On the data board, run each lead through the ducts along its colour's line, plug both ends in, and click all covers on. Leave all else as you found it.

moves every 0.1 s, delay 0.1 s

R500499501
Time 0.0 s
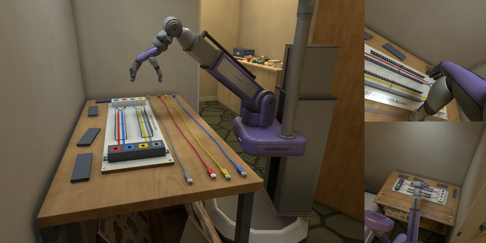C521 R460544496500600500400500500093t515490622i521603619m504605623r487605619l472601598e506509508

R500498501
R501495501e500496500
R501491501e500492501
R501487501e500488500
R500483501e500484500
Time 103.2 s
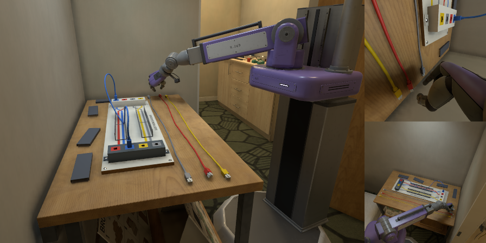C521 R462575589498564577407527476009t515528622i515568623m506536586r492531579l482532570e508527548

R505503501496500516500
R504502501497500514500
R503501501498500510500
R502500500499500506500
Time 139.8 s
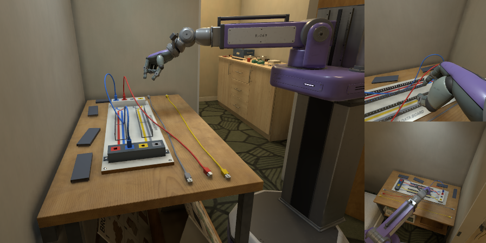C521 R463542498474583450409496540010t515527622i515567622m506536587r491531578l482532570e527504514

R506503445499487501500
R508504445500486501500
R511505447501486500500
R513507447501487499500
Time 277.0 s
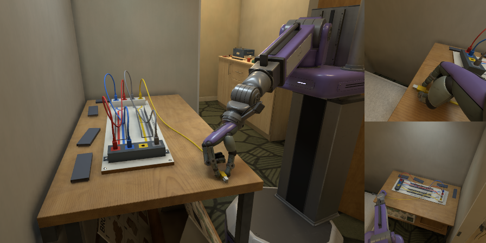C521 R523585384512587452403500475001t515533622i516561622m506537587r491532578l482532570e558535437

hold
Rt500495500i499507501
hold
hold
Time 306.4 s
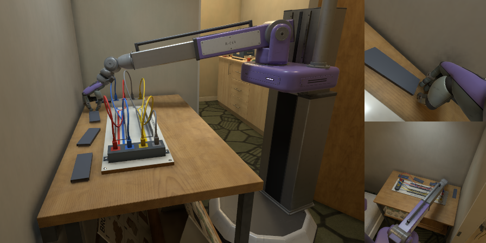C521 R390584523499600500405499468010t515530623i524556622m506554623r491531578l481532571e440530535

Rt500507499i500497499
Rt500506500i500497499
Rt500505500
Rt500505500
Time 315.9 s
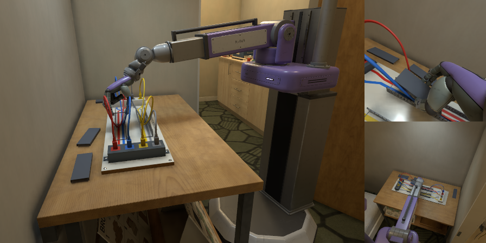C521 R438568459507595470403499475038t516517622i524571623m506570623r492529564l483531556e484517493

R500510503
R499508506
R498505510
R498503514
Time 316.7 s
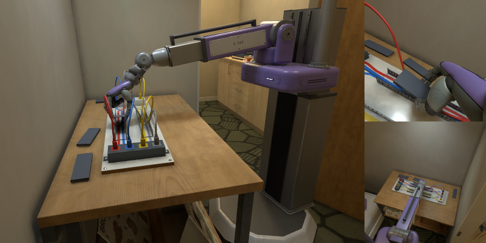C521 R436573468507596472403499475038t515517622i524571623m506571623r492529564l483531556e482522499

R494501524502500500500
R494501524502500501500
R494501524503500501500
R495502524503500501500
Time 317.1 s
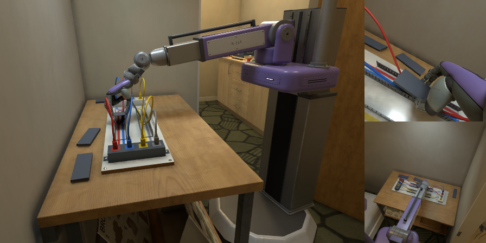C521 R433574477506597474403499475038t516517622i524571623m506570623r492529564l483531556e480522506

R495502523503500501500
R496502521503500501500
R496502518504500501500
R497502515
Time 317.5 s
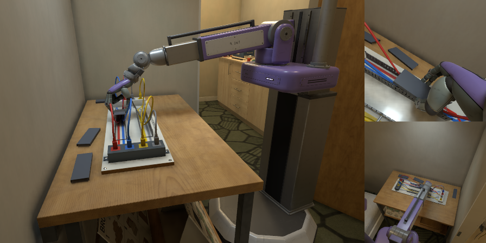C521 R431575487505598479403499474038t516517622i524571623m506571623r492529564l483531556e479522512

R498502511503500500500
R498501509503500500500
R499501506503500501500
R500501503506500502500
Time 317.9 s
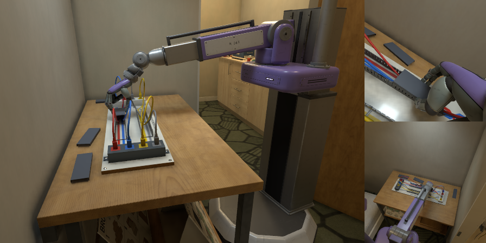C521 R430576491504598483403500474038t516517622i524571623m506570623r492529564l483531556e478523514

R501502499509500503500
R501502498510500503500
R501502498510500502500
R501501499507500501500
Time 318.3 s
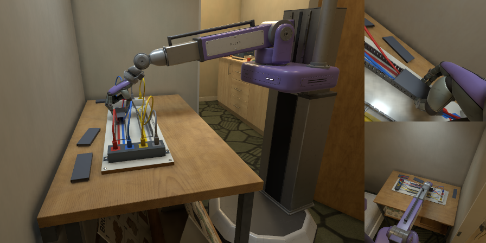C521 R430577491501600495403499474038t516517622i524571623m506570623r492529564l483531556e479523510

R501500499504500501500
R501500500
Rt501528492
hold
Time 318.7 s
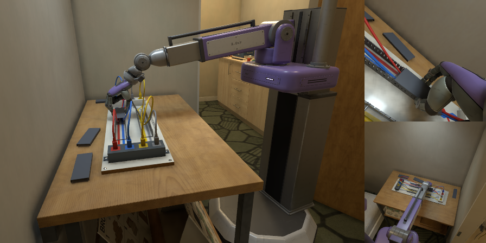C521 R430577491500600501403500474038t516517622i524571623m506570623r492529564l483531556e480523507

hold
R501503501t503538486i498480495m499480492l501500501
R501505501t503540484i498479494m499478491
R501507501t503541484i497478494
R500509500
R500510501
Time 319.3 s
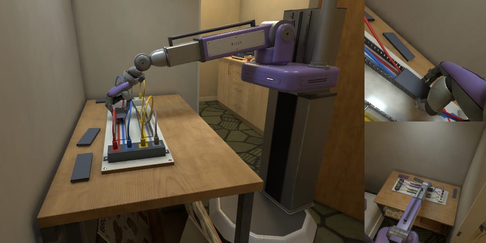C521 R430578491499600500403499474038t515518622i524570623m505570623r492529564l483531557e480523507

R501510501
R501511501
hold
hold
R500506501t503532490i499484497m500483494
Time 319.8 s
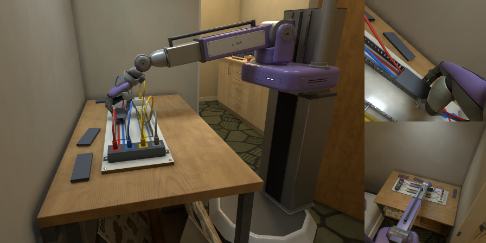C521 R430578490499600500403499474037t515518622i522570623m505570623r492529564l483531557e480524507

R500502501t501511498i500494499m500494498
R500500501t500499500i500501500m500501500r500500499l500501500
R501499501r500500499l500500499
R501499501m500501500r499500500l500499500
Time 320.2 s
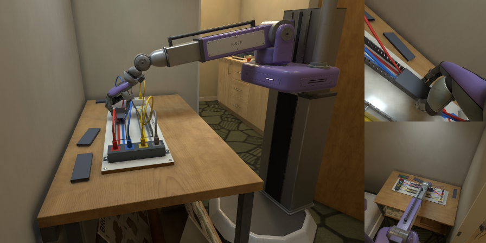C521 R430578491500600501403500474041t515516622i523572623m505572623r492529564l483532556e480523507

Rt500500499i500501500r500500501l500499500
R500499501t500497500i500502500m500502500r500500501l500500501
R500498501t500495500i500507500m500508500r500500503l500500505
R500491501t500493500i500510500m501512499r499501505
R500483499t500497500i501508500m501509500r499501505l500500509
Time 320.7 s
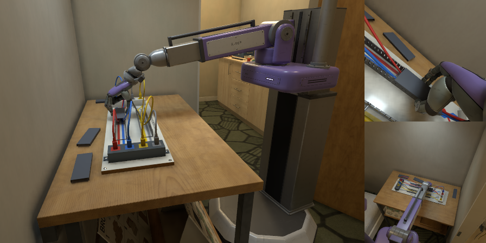C521 R430577491500600501403500474047t515513622i523575623m505575623r492529565l483531557e480523507

R500473490500502500500t500501500m501504500l500500504
R498466480500503500500r500501503l500501508
R495463469500504500500r500501503
R492465462500504500500r500501503
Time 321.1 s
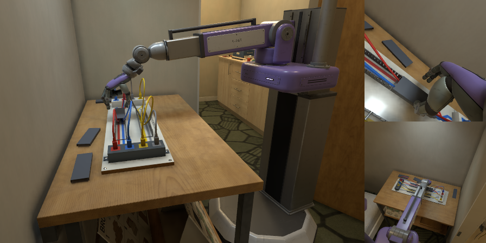C521 R429568487500600501403500476057t515511622i524583623m506584623r492530572l482531564e480515503

R487475456500505500500r500501503
R482485453499506501500r500500502l500501502
R478494450499507501500r500500502l500501502
R477503451499507500500l500501502
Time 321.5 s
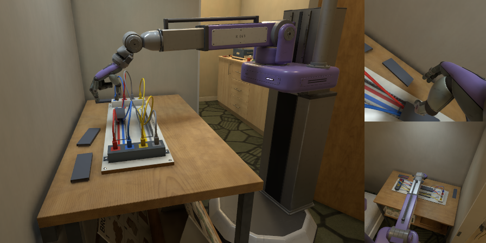C521 R424557469500600501401500484056t515512622i524583623m506584623r492531576l482531569e474506486

R477515456499506500500
R480525464500504501500
R487532477500503501500
R495534491
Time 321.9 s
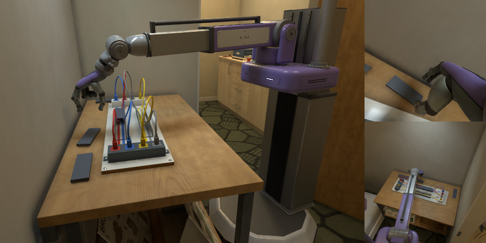C521 R414562450500600500400500492056t515512622i524583623m506584623r492531578l481532570e464511467

R499526500
R500516502
hold
hold
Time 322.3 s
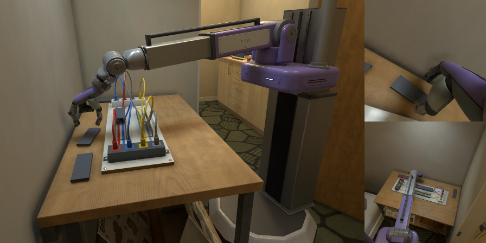C521 R413574448499600500400499494056t515512622i524583623m506584623r492531578l481532570e463520465

hold
hold
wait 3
R500505501
R500510501
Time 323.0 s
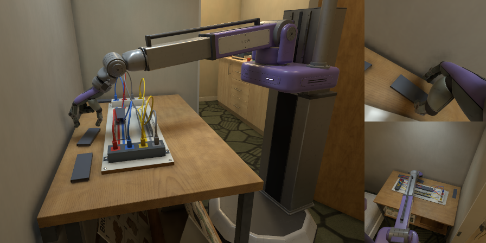C521 R413574448499600500400499493056t515512622i524583623m506584623r492531578l481532570e463521465

R500514501
R500516501
R501515501
R501513501
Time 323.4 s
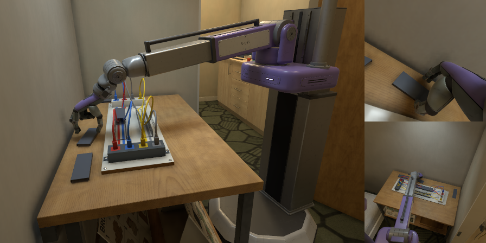C521 R412581448499600500400499493056t515512622i524583623m506584623r492531578l481532570e462526465

R501509501
R500506501
R501503501
R501501501
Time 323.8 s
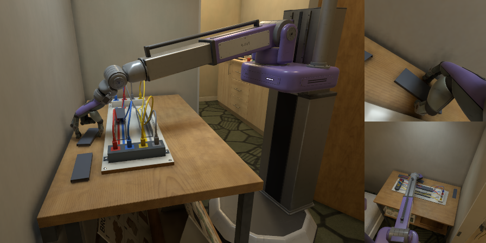C521 R412585448499600500400499493056t515512622i524583623m506584623r492531578l481532570e462530465

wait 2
Rt500502501i500496500m500496500
Rt500504500i500495500m500495500
Ri500495500m500495500
R500500501t500504500i500495500m500495500
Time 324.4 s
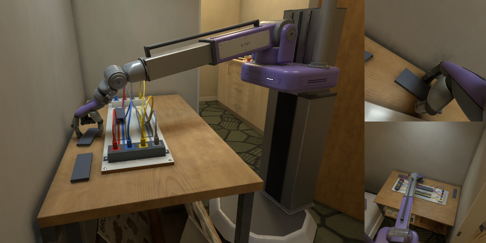C521 R413585448500600500400500493051t515513622i524579623m506580623r492531578l481532570e462530465

Ri500495500m500494500
Rt500503500i500495500m500494500
Rt500504500i500495500m500494500
Rt500504500i500495500m500494500
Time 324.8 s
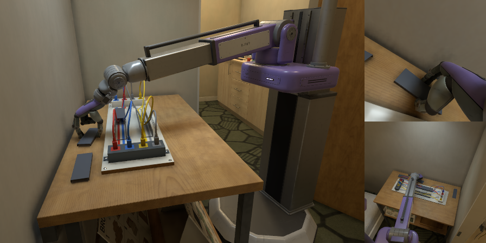C521 R413585448500600500400500493044t515515622i524574623m506573623r492531578l481532570e462530465

Rt501500500i500495500m500497500
Rt500505499i500498500m500497499
Rt501517497i499494499m500493497r500499497l501500498
Rt502527493i499489497m500488495r500499496l502499496
Rt502530492i498487497m500487495r500499496
Rt503530491i498486497m499485495r500499496l502500496
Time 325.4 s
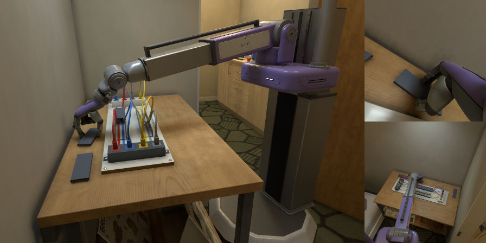C521 R413585448499600500400499493039t515516622i524570623m506570623r492531576l482532568e462530465

Rr500499496l502500496
Rt503529492r500499496
Rr500499496l501499496
R500498501t502529492r500499496l500499496
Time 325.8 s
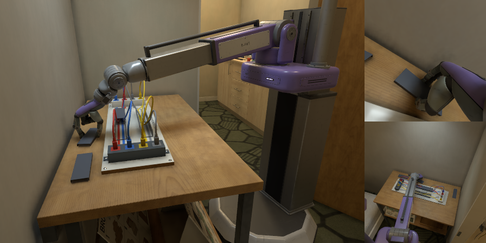C521 R413585448500600500400500493038t515517622i523571623m505570623r492530572l483531563e462530465

R501496501
R501490501r500499496l500500497
R502481501r500499496
R503469503
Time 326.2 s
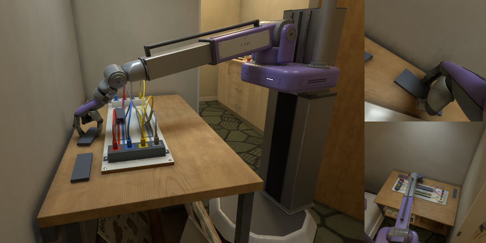C521 R413583448499600500400499493038t515517622i523571623m505570623r492529568l483530559e462529465

R504457506
R509456515503498501500r500501497l501501499
R515463527508495501500
R521475538511493501500
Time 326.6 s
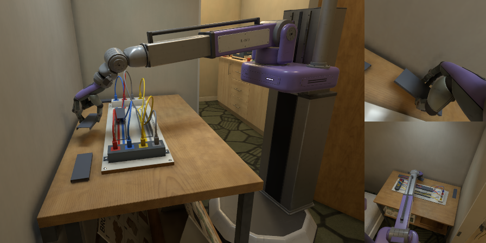C521 R414568450499600502400499493038t515517622i523571623m505570623r492528565l483531557e465516467

R523484544512493502500
R524490547513492502500
R524494547513492502500
R523501540511493501500
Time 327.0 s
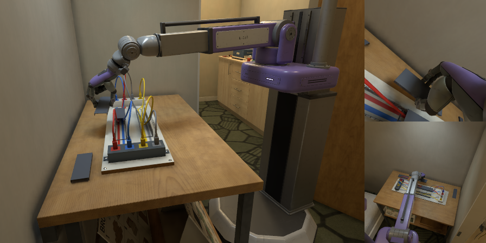C521 R423561468495598518402498482038t515517622i523571623m505570623r493529564l483531556e475510478

R521511529508496501500
R515516516505498500500
R509513507t501529492
R504508503
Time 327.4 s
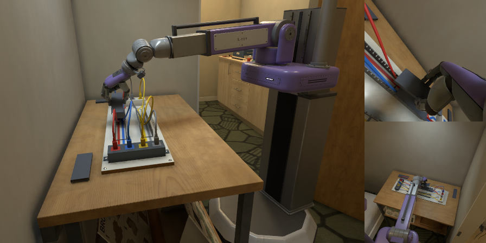C521 R431564481492595529403499475038t515517622i523571623m505570623r493529564l483531556e485513487

hold
hold
hold
hold
hold
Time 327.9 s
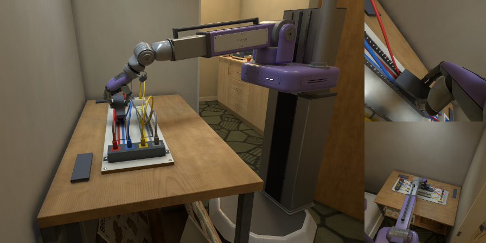C521 R432566482492595530403500475038t514517622i523571623m505570623r493529564l483531556e485515487

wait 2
R501504500500500501500
R501509499500499502500
R501511498
R501511498
R501508495
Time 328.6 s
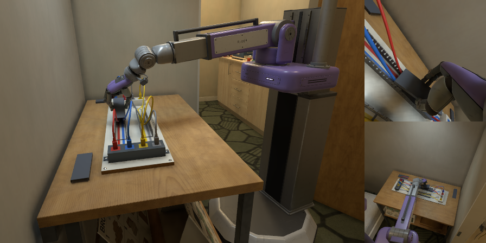C521 R432570481490595530403498474038t514517622i523571623m505570623r493529564l483531556e486518487

R502505492
R504503488
R506502485499500500500
R507501482498500500500
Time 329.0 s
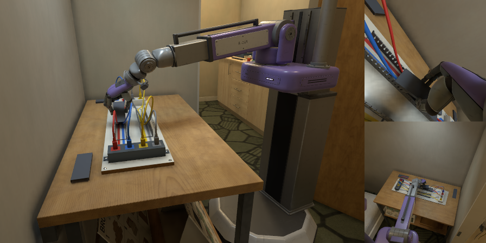C521 R433572478490595530403498474038t514517622i523571623m505571623r493529564l483531556e486520484

R506501480498500499500
R506502479497500499500
R506502477497500499500
R507502477497500499500
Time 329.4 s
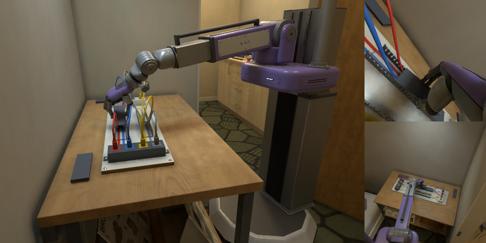C521 R435573469491596527403498474038t514517622i523571623m505571623r493529564l483531556e488521478

R506502477497500499500
R506502479496500499500
R505502482496499499500
R505501485496499499500
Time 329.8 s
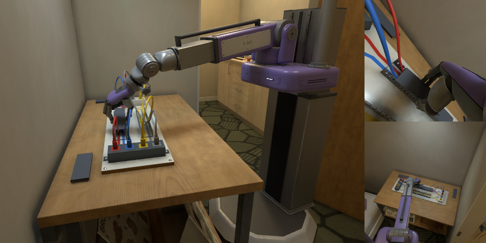C521 R438575459492597523403498475038t514517622i523571623m505571623r493529564l483531556e489522471

R504501489496500499500
R503501493
R502501495497500500500
R501501499494500499500
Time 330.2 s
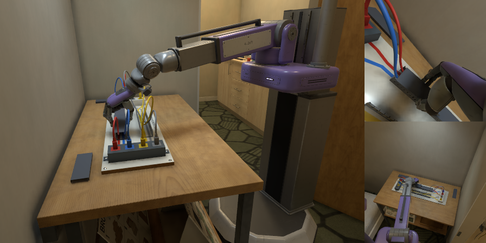C521 R439576454493598518403498474038t514517622i523571623m505571623r493529564l483531556e490522468

R500502502490500498500
R500502503489499497500
R500502503490499497500
R500501503493500498500
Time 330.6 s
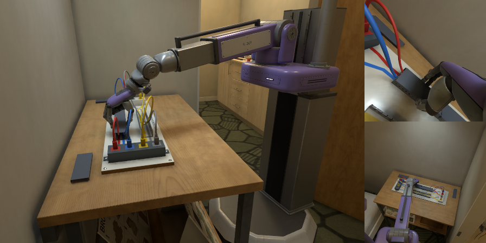C521 R439577453496600507403498474038t513518622i523571623m505571623r493529564l483531556e489523473

hold
R501500501498500500500
hold
hold
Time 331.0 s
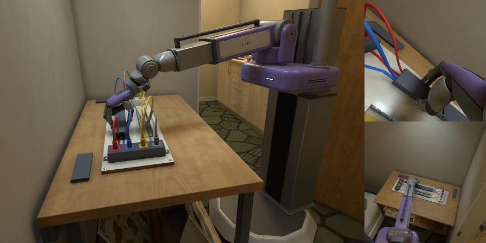C521 R439577454498600500403498475038t513518622i523571623m505571623r493529564l483531556e488523476

R500502501t504533489i499482496m500482493r499500499
R500505501t506539485i499479495m500479492
R501507501t506541484i498478494m500478491
R501508501
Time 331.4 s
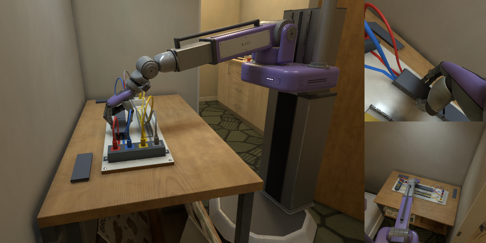C521 R439578454498600500403498475038t514518622i523570623m506570623r492529564l483531556e488524476

R500510500
R501510500
R501510500
hold
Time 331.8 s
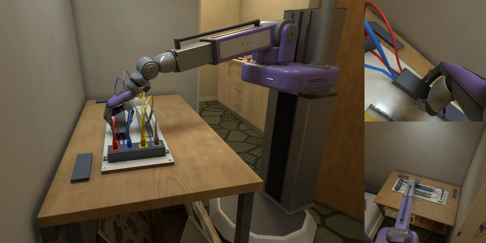C521 R439578454497600499403497475037t514518622i523571623m506571623r492529564l483531556e488524476

hold
R500506500t502522495i499489498m500489497
R500502500t500501500i501500500m500501500r501500500l501500500
R501500500t500499500i500501500r500500501l500500501
R501498500i500501500m500501500r499500500l500500501
Rt500500499r499500500l499500500
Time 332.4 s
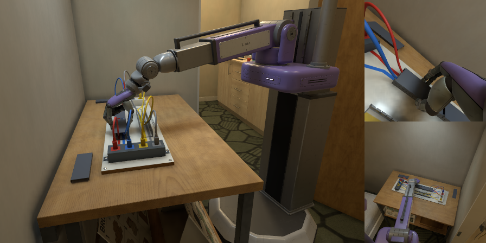C521 R439578454498600500403498475041t514516622i523572623m506572623r493529564l483531556e488524476

Rt500499500i500501500m500501500r500500499l500500499
Rt501496500i500505500m500505500r501500500l501500500
R500497501t502494500i500510500m500510499r500500503l500500506
R500491501r499502510l500500509
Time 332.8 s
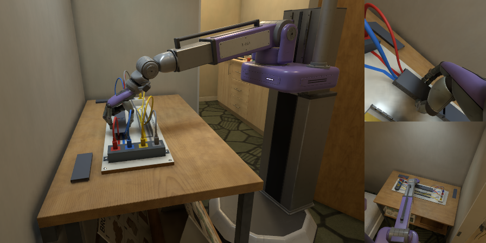C521 R439578453498600500403498474047t514514622i523576623m506576623r492529565l483531556e488524476

R499484503500501500500t501499500m500506500l499500510
R495474510500505500500l500500504
R490466518500509500500r500501503l500500505
R485461526500513500500r500501503l500501504
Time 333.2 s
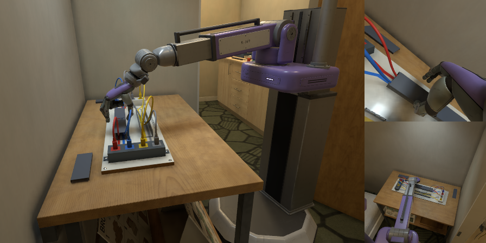C521 R438570456498600500402498479057t515511622i523583623m506583623r491530574l482531565e488518477

R484460531500516500500i501500500
R486461535500517500500r500500502
R488461539500518500500r500500501l500501502
R492464541500518500500
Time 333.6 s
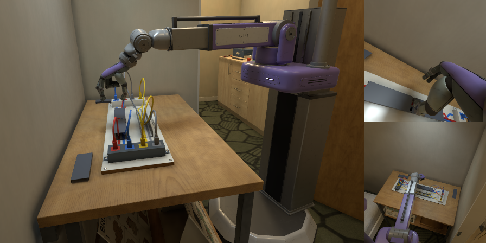C521 R431554469498600500400498501057t515512622i524583623m506583623r491531578l482532569e484505482

R494464543500519500500
R495466544500518500500
R494467546501518500500
R493470546501519500500
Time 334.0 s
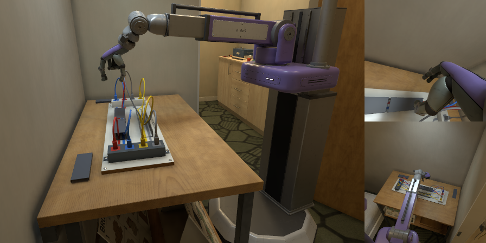C521 R429539486498600500404499527057t515512622i524583623m506583623r491531578l482532570e481493490

R491473548500519500500
R488479550500519500500
R486485551501519500500
R483490552501518500500
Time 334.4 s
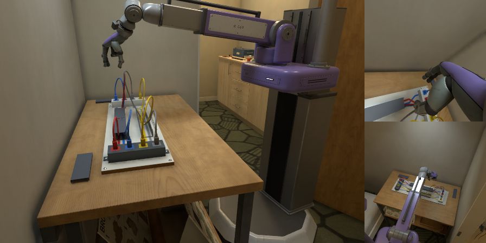C521 R424529506498600500414499552057t515512622i524583623m506583623r491531578l482532570e476483500

R481495552500518500500
R480499551500517500500
R479501551501517500500
R479501551501517500500
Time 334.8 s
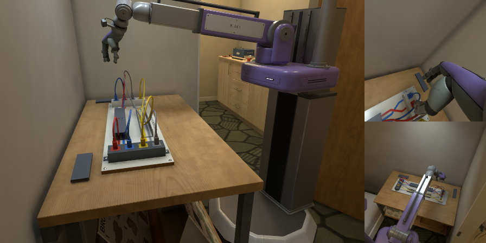C521 R416528527499600500430499572057t515512622i524583623m506583623r491531578l482532570e465481512

R479501550500516500500
R479501551500517500500
R479502551501517500500
R479507549501516500500
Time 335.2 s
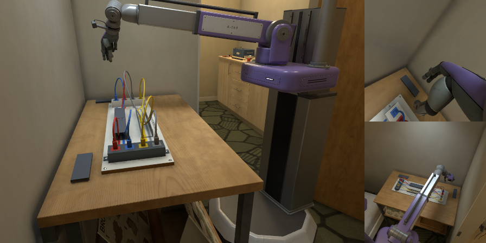C521 R407528548499600500450500586057t515512622i524583623m506583623r491531578l482532570e451481526

R480514547500515500500
R484527538500513500500
R488538529501510500500
R493547516501505500500
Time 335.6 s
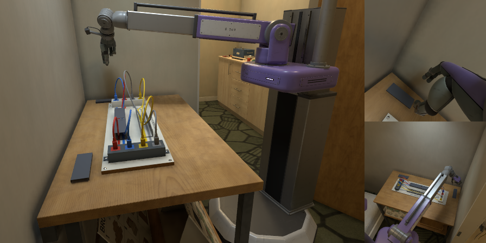C521 R399537566500600500468500595057t515512622i524583623m506583623r491531578l482532570e438486539

R497551507500502501500
R499553501
R500553500
R500546499
